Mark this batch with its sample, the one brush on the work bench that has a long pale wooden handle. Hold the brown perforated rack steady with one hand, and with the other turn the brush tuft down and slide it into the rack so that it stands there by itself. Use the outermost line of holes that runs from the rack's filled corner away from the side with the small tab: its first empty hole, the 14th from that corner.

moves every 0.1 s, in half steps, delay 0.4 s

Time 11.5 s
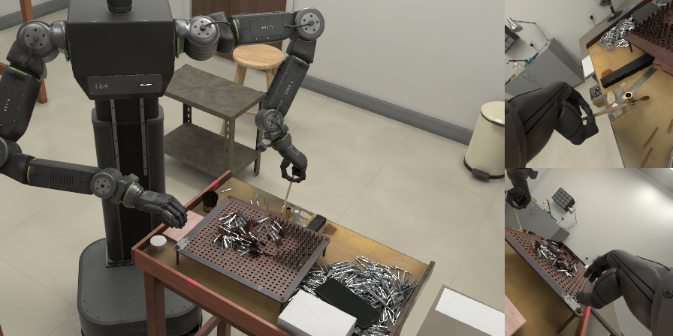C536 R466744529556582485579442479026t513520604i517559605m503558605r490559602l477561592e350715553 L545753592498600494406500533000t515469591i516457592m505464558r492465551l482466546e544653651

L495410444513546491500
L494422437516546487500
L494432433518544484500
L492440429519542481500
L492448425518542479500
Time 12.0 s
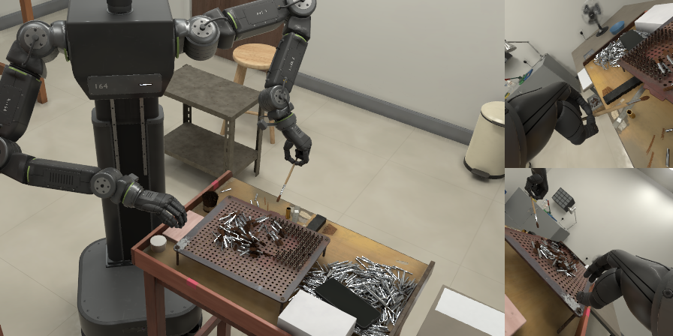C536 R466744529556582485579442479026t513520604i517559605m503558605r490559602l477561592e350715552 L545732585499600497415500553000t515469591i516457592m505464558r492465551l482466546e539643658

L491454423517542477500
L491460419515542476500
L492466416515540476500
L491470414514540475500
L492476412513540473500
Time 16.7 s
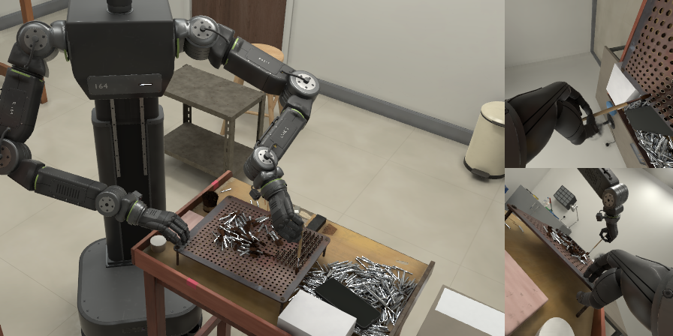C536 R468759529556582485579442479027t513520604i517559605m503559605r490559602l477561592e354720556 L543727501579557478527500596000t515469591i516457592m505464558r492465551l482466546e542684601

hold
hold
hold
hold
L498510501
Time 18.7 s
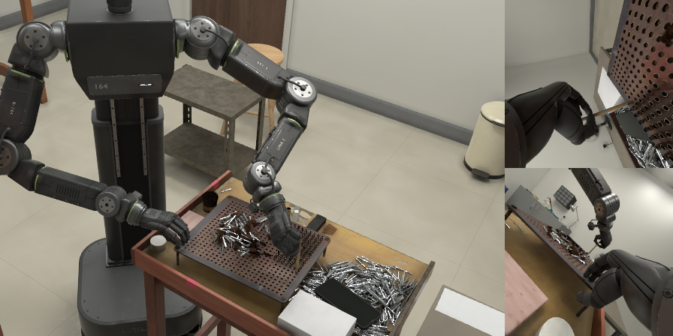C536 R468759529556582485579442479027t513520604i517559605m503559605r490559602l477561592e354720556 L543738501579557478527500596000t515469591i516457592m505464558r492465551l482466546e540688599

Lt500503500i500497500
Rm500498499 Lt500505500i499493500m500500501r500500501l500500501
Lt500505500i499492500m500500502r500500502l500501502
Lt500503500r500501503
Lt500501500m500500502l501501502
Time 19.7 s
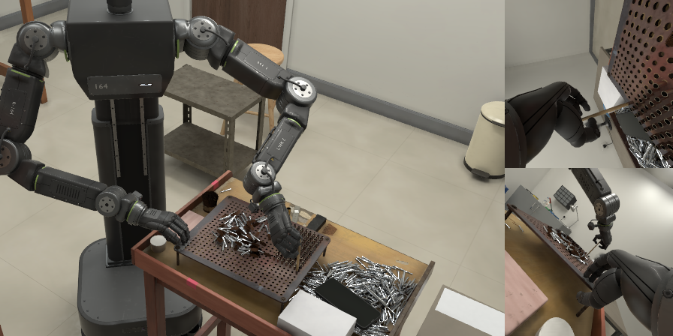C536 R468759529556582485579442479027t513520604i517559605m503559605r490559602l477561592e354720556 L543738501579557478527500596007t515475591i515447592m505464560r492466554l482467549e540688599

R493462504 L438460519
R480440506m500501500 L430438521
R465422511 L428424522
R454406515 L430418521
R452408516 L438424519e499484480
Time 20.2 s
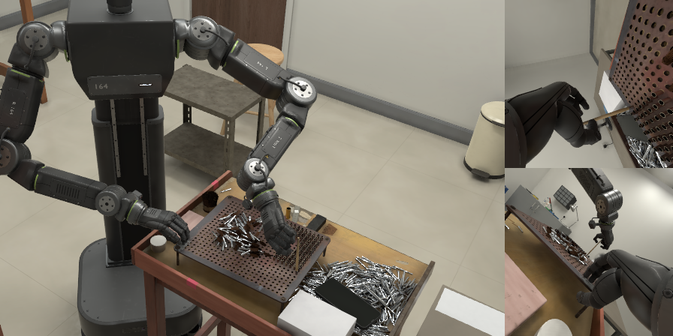C536 R468756529556582485579442479026t513520604i517559605m503557605r490559602l477561592e354719556 L536735503579557478527500596012t514478591i514443592m505464562r492466555l482467550e540688600

R459422512500500500500 L449440515
R472444510 L465458511
R483468507
hold
hold
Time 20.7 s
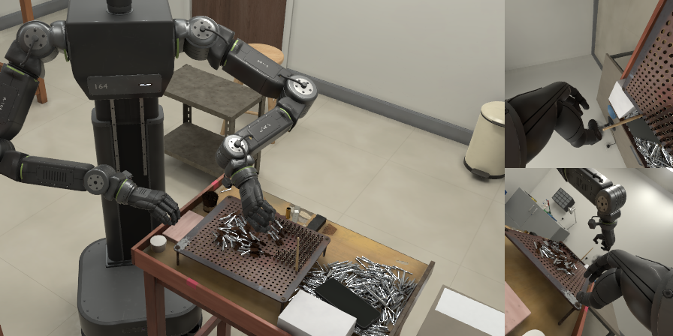C536 R459739531555582484579442478026t513520604i517559605m503558605r490559602l477561592e344714554 L522720507579557478527500596012t514478591i514443592m505464562r492466555l482467550e541686597

hold
hold
hold
hold
hold
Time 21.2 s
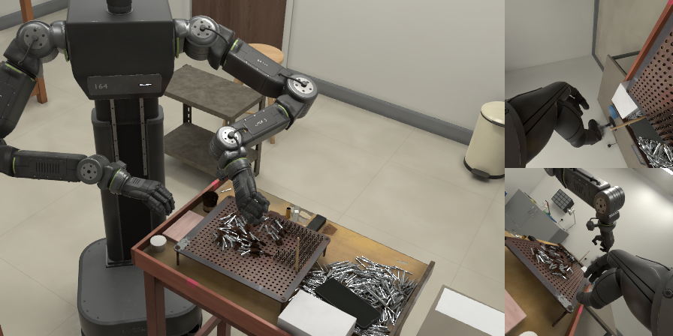C536 R458736531555582485579443478026t513520604i517559605m503558605r490559602l477561592e341712553 L521718507579557478527500596012t514478591i514443592m505464562r492466555l482467550e541685597

hold
hold
hold
hold
hold
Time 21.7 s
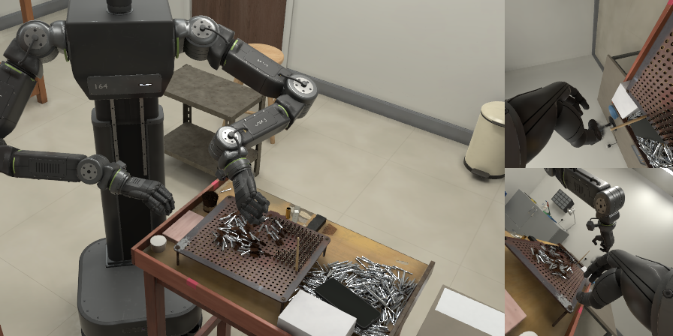C536 R458736531555582485579443478026t513520604i517559605m503558605r490559602l477561592e341712553 L521718507579557478527500596012t514478591i514443592m505464562r492466555l482467550e541685597

hold
hold
hold
hold
hold
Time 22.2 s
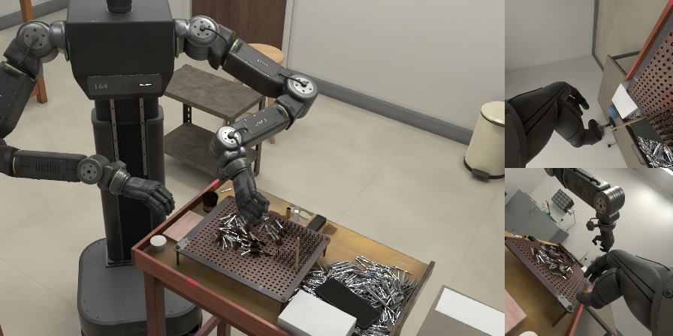C536 R458736531555582485579443478026t513520604i517559605m503558605r490559602l477561592e341712553 L521718507579557478527500596012t514478591i514443592m505464562r492466555l482467550e541685597

done
